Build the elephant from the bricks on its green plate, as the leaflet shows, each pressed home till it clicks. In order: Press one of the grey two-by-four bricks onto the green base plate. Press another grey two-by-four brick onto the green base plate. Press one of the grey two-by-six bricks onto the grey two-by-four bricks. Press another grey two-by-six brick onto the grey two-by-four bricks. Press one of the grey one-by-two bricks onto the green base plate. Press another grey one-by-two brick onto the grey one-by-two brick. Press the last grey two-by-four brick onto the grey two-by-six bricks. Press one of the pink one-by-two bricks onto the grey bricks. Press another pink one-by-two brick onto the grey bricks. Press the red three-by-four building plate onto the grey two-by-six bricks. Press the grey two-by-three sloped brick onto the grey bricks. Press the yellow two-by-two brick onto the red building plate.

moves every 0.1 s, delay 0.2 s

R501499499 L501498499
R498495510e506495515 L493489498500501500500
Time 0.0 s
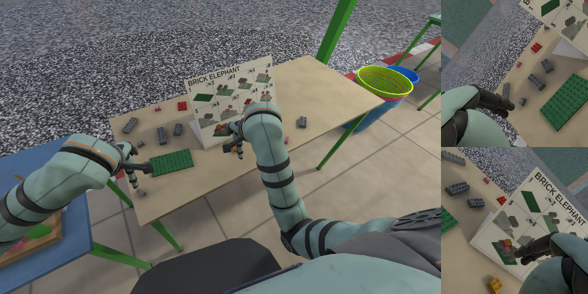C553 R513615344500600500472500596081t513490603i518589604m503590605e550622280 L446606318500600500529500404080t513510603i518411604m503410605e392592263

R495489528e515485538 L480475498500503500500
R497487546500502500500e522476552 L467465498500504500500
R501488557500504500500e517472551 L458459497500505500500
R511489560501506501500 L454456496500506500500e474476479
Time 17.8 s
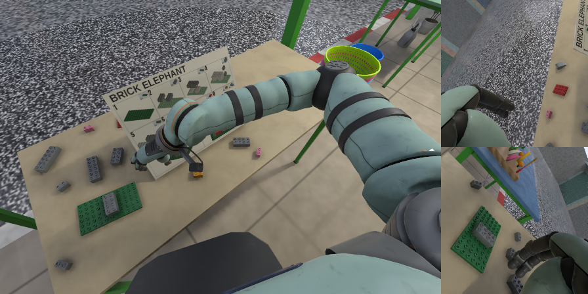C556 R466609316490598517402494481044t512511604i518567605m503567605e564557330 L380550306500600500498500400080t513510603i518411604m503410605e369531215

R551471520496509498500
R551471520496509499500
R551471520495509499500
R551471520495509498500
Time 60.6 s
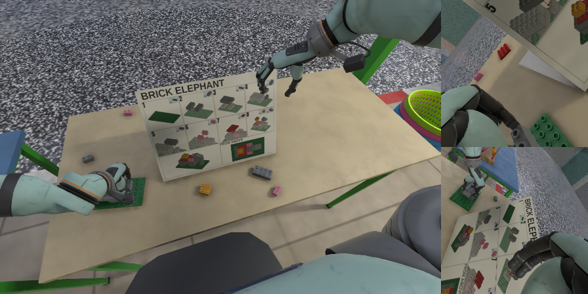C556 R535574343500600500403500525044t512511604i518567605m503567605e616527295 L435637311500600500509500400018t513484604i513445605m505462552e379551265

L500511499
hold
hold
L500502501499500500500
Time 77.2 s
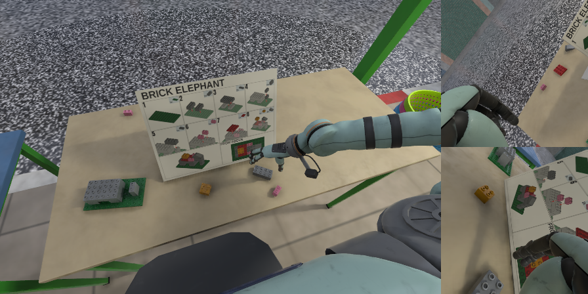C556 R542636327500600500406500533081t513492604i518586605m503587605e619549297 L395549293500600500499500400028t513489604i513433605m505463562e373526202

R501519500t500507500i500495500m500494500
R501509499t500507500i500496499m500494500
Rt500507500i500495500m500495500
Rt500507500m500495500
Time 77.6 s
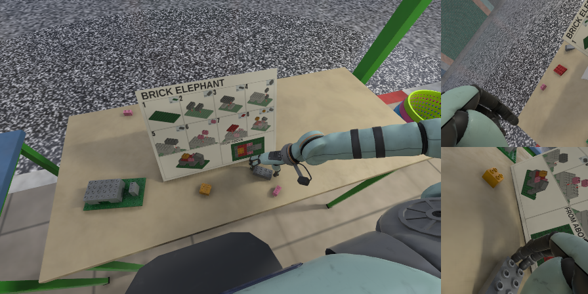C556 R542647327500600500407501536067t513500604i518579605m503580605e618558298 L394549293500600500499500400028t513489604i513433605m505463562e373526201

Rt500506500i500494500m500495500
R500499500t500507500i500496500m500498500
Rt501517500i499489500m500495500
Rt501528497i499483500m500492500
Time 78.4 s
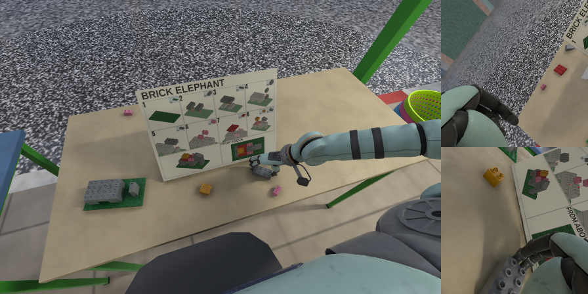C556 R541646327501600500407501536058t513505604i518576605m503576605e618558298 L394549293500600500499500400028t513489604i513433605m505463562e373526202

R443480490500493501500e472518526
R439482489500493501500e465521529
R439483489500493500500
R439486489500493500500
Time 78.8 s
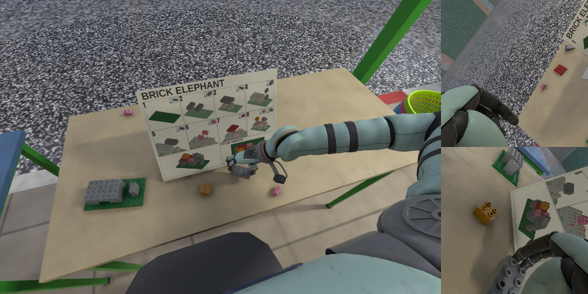C556 R519639324500600500404500527058t513506605i518576605m503576605e610564306 L394549293500600500499500400028t513489604i513433605m505463562e373525202

R439489489500493501500
R439490489500493501500
R438491488500493500500
R438492489501493500500
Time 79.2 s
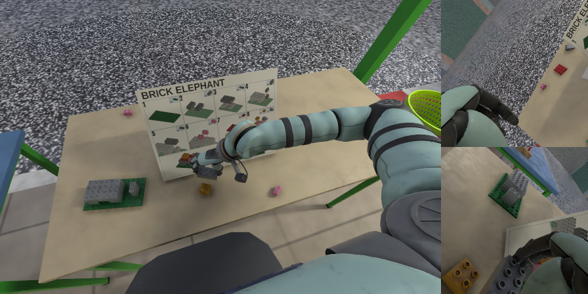C556 R488633319501600499401501515058t513506605i518576605m503576605e583574321 L395549292500600500499500400028t513489604i513433605m505463562e373526201

R438493489501493501500
R439493489500493501500
R439494489500493501500
R439498490500494502500
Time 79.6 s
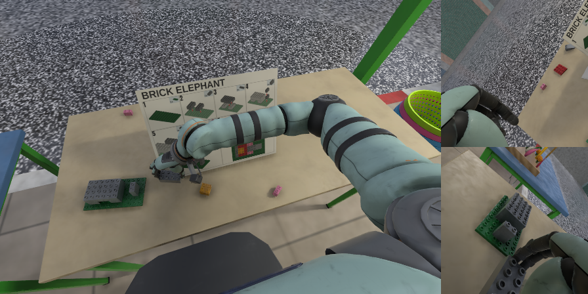C556 R464631315502600500400502505058t513506605i518576605m503576605e562576325 L395549292500600500499500400028t513489604i513433605m505463562e373526201

R442501491500494502500
R453504492501495501500
R467505494501496501500
R483503498
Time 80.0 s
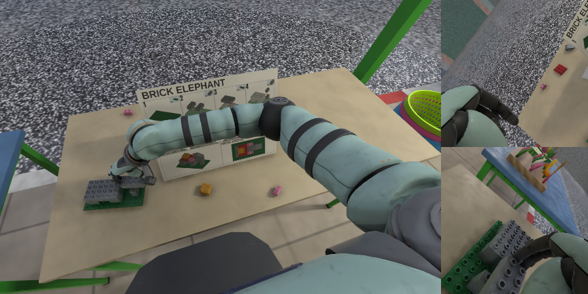C556 R435631311502600499400502494058t513506605i518576605m503576605e530576321 L395549292500600500499500400028t513489604i513433605m505463562e374526201

hold
hold
hold
R501499500500500501500
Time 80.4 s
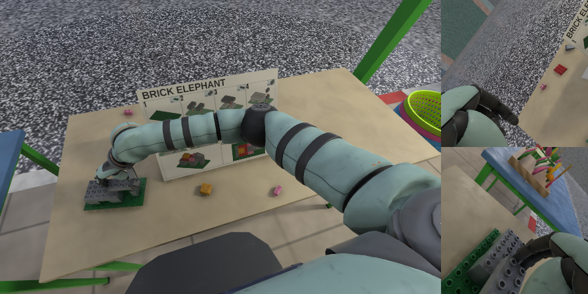C556 R431632310501600500400501492058t513506605i518576605m503576605e525576319 L395549292500600500499500400028t513489604i513433605m505463562e373526202

R501499499
R502500499
R503501498
R503502498
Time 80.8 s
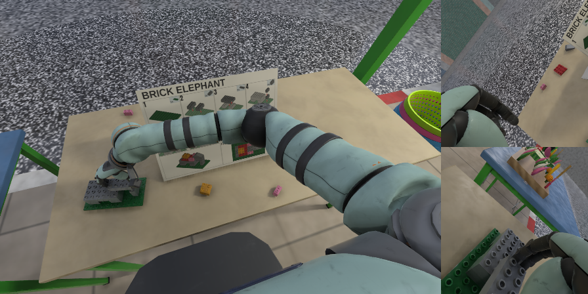C556 R431633310500600500400500492058t513506605i518576605m503576605e526577319 L395549292500600500499500400028t513489604i513433605m505463562e373526202

R503503499
R502503499
R500501500
hold
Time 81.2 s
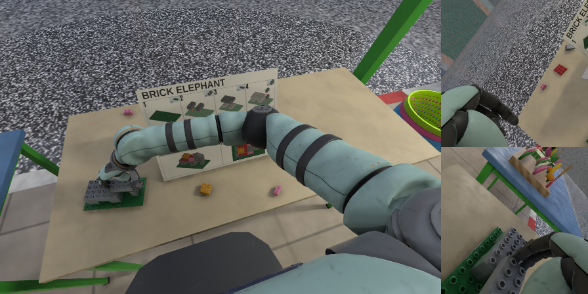C556 R431634310500600500400500492058t513506605i518576605m503576605e526578318 L395549292500600500499500400028t513489604i513433605m505463562e373526202

R501499498
R502499498
R503499500
hold
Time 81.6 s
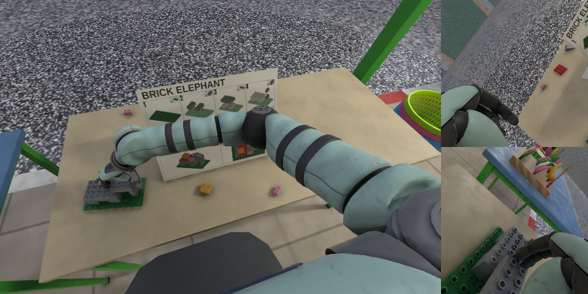C556 R431634310500600500400500492058t513506604i518576605m503576605e526578318 L395549292500600500499500400028t513489604i513433605m505463562e373526202

R502500500
R501502500
R501506499
R501509499
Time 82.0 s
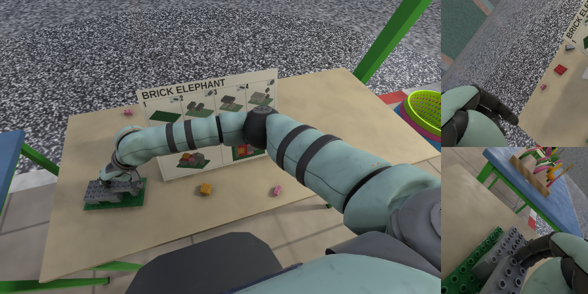C556 R431635310500600500400500492058t513506604i518576605m503576605e526578319 L395549292500600500499500400028t513489604i513433605m505463562e373526202

R501510500500499500500
R501510500
hold
R501508500
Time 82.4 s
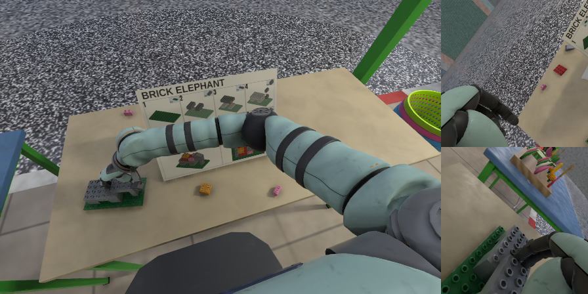C556 R431636310500600500400500491058t513505604i518575605m503576605e525579318 L395549293500600500499500400028t513489604i513433605m505463562e373526202

R501504500
R502503500
hold
hold
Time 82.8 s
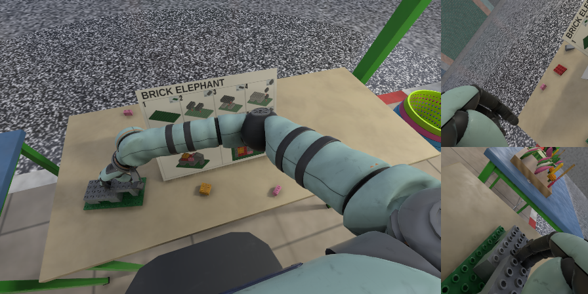C556 R431636310500600500400500491058t513505604i518575605m503575605e525579318 L394549293500600500499500400028t513489604i513433605m505463562e373526202

hold
R501501499t500516499i499490500m500495500
R501499499t500499500i500499500m500499500
Ri500501500m500501500
Rt500499500i500502500m500502500
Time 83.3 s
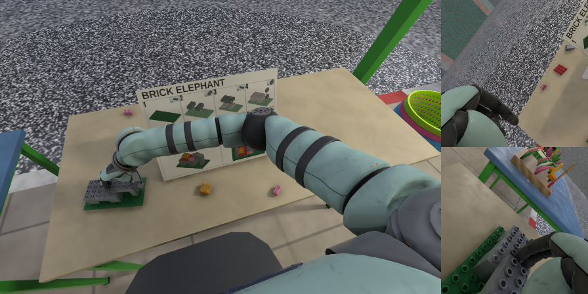C556 R431636310500600500400500491058t513504604i518575605m503576605e526579318 L395549293500600500499500400028t513489604i513433605m505463562e373526202

R502499499t500499500i500502500m500502500
R502496499t500498500i500503500m500503500 L501497497
R501485499t500491500i500507500m500508500 L495495489
R505475499t500492500i500507500 L489493480
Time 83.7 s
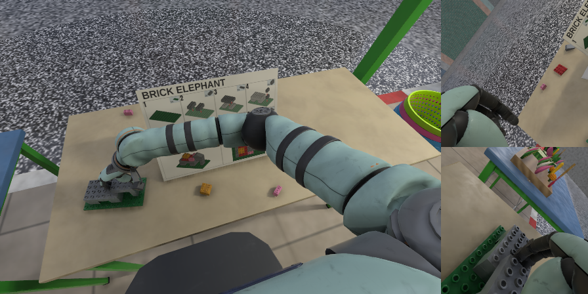C556 R431636310500600500400500491063t513502604i518577605m503578605e526579318 L395549292500600500499500400028t513489604i513433605m505463562e373526202

R527477500500495500500t500495500i500503500m500504500 L485494473
R551484500500490500500m501500500 L483498470
R564491500500488500500t500501500 L486501474e504524485
R567496500499487500500 L491503481e504518489
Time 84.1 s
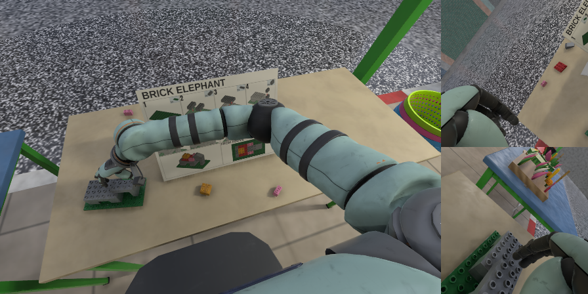C556 R439628310500600500401500486078t513494604i518584605m503585605e538574324 L389547283501600501499501400028t513489604i513433605m505463562e375534193

R567499501499487499500 L495503490e503507494
R566501501499487499500 Le500503500
R566501500499487499500
R566502499499487499500
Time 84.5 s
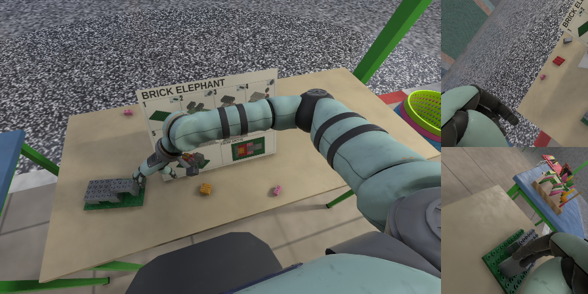C556 R464626310499600501404499470076t513495604i518583605m504584605e558573327 L384549277500600501499501400028t513489604i513433605m505463562e376540190

R567503500499487499500
R567504500499487499500
R566505500499487499500 L502498499
R566505501500487499500
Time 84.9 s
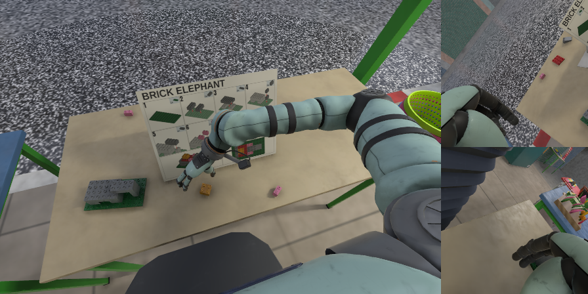C556 R496628310499600501413499451076t513495604i518583605m504584605e589568320 L384550277500600500499500400028t513489604i513433605m505463562e376541190

R566505501500487499500
R566506500499487499500
R565507500499487499500
R562508500500488499500
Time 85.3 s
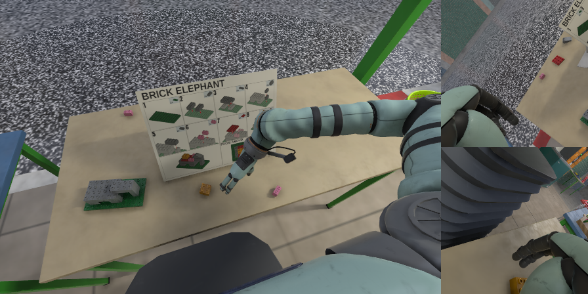C556 R521630310499600501423500437076t513495604i518583605m504584605e604563311 L384549277500600500499500400028t513489604i513433605m505463562e375541190

R551509500500490499500
R537509500499493499500
R521505500499496499500
hold
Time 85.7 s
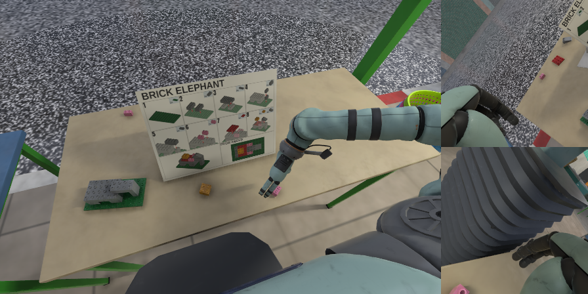C556 R548634310499600500436499423076t513495604i518583605m504584605e617555299 L384549277500600500499500400028t513489604i513433605m505463562e375540190

hold
hold
hold
hold
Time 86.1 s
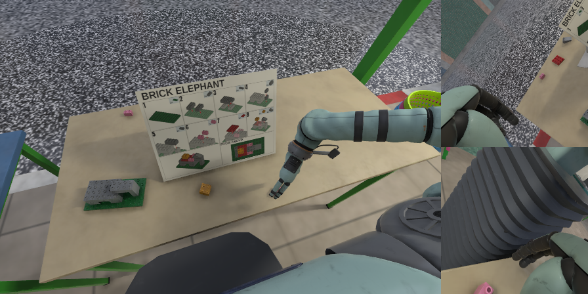C556 R551635310499600500437499422076t513495604i518583605m504584605e617555299 L384549277500600500499500400028t513489604i513433605m505463562e375540190

hold
R500500500 L501498499
hold
R500499499
hold
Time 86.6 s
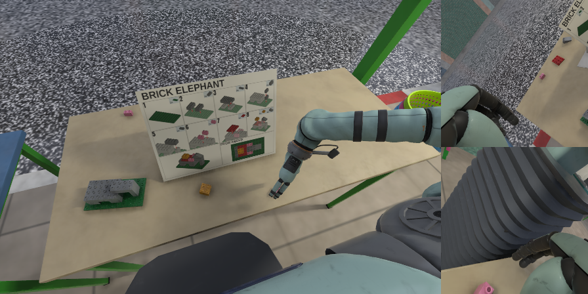C556 R551635311500600500437500422076t513495604i518583605m504584605e617555299 L384549277500600500499500400028t513489604i513433605m505463562e375540190

hold
Rm500499500
Rt500499500i499502500m499488499
Rt500497500i497504500m500468488
Rt500495499i496505499m501457469
Ri496503499m502467463
Rt500497499m501484473
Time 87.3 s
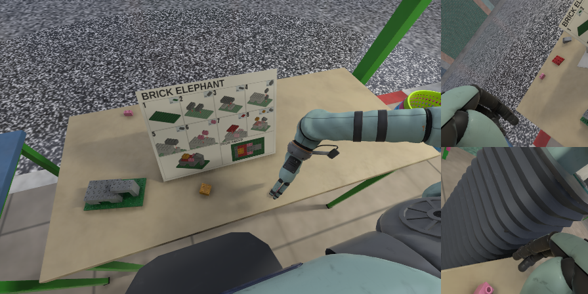C556 R551635311500600500437500422069t513493604i516587605m504562599e617555299 L384549277500600500499500400028t513489604i513433605m505463562e375540190

hold
Rm500498494
Rm500499495
R501507500501499500500t500511501i500495501
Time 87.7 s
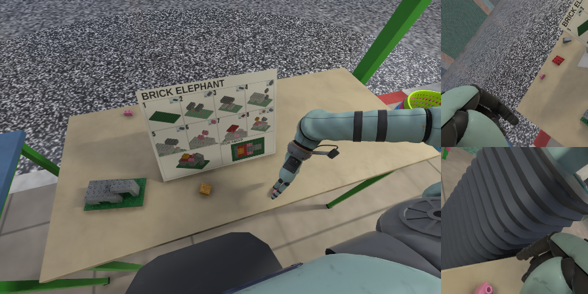C556 R551635311500600500437500422061t513490603i513589604m505537567e617555299 L384549277500600500499500400028t513489604i513433605m505463562e375540190

R501521501t500516501i500489501
R501527500500499499500t500516501i500489501 L501499499
R501523499t500513500i500488500e494514505
R500514499t500507500i500495500
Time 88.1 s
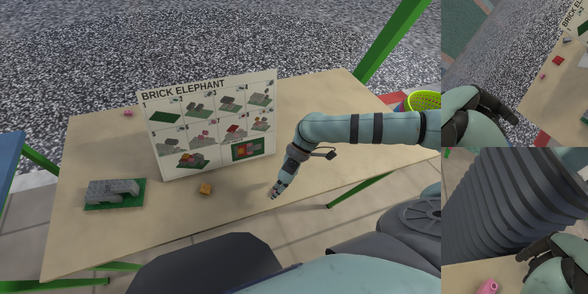C556 R551640311500600500438500421049t513498604i513583605m505536563e617559299 L384549277500600500499500400028t513489604i513433605m505463562e375540190

R500505500t500506500i500495500
Rt500505500i500495500
hold
Ri500495500
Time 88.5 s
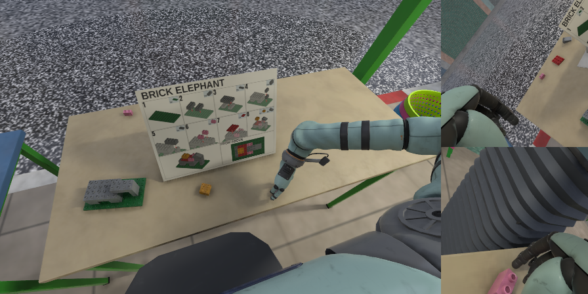C556 R551647311501600500439500421032t513510604i513573605m505536562e615563300 L384549277500600500499500400028t513489604i513433605m505463562e375540190

Rt500503500i499495500
Rt500503500i499495500
Rt500503500i500495500
Rt500504500i500495500
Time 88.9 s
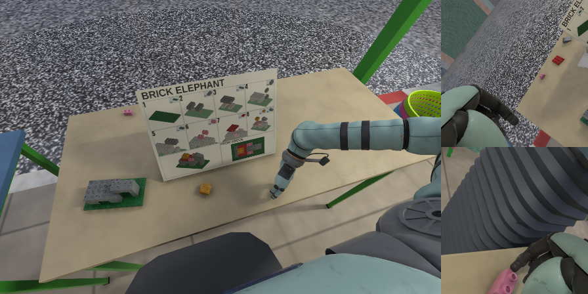C556 R551647311501600500439500421024t513514604i513566605m505536562e615563301 L384549277500600500499500400028t513489604i513433605m505463562e375540190

Rt500504500i500495500
Rt500504500i500495500
Rt500504500i500495500
Rt500502500i500497500
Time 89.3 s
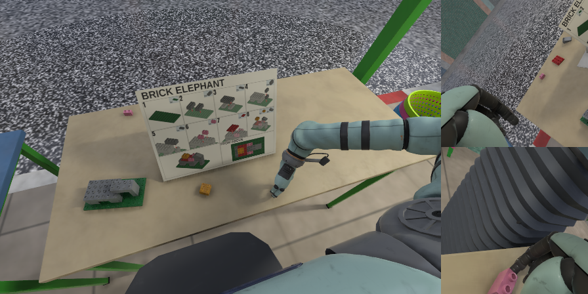C556 R551647311501600500439500421017t513519605i513560606m505536562e615563301 L384549277500600500499500400028t513489604i513433605m505463562e375540190

Rt500508498i501491498m500500498
Rt501514496i502485496m500500497
Rt501516496i502484495
R491495499500502500500t501517496i502483495m500500497
R474488499500505500500
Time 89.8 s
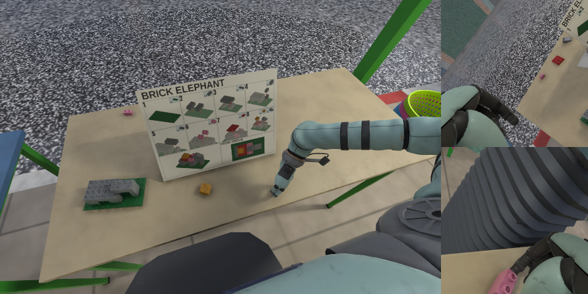C556 R552647311501600500439500421015t513520604i513559605m505536560e615563301 L384549277500600500499500400028t513489604i513433605m505463562e375540190

R457484500501508500500m500500497
R444483501500510501500
R439483501500511501500
R438484500500511500500m500500497
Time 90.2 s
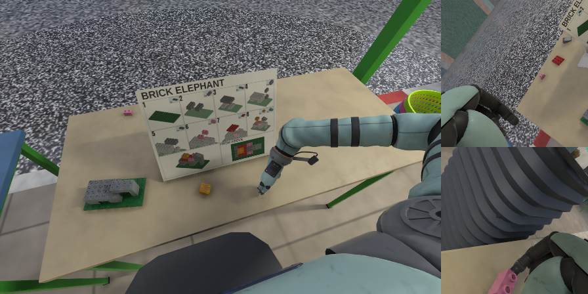C556 R537642311501600501432501427015t513520604i513558605m505536557e611564304 L384549277500600500499500400028t513489604i513433605m505463562e375540190

R437485500500512501500
R437485501501512501500
R437486501501512501500e454505524
R437486500500512501500m500501499
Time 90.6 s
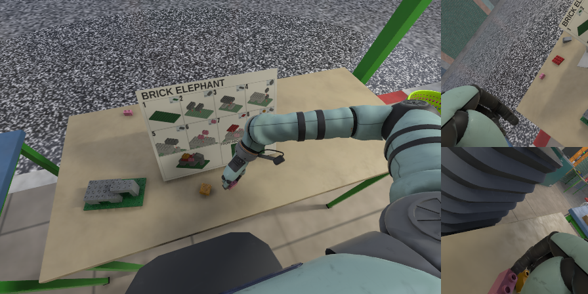C556 R506635312501600500419501441015t513520604i512558605m505536554e592571318 L384549277500600500499500400028t513489604i513433605m505463562e375540190

R437487500500512501500
R437487501501512501500
R437488501501512501500
R437488500501512501500
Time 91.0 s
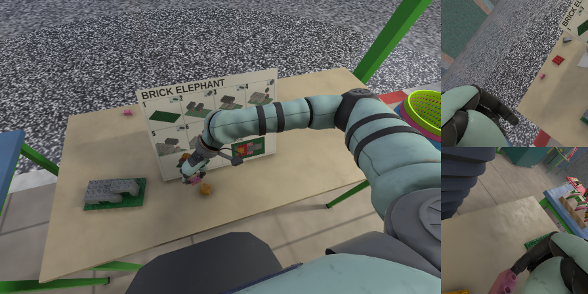C556 R478630313501600500410501457015t513520604i512558605m505537553e569571326 L384549277500600500499500400028t513489604i513433605m505463562e376540190

R437489501501513501500
R437491501501513501500
R438495501501512502500
R438500501501512502500
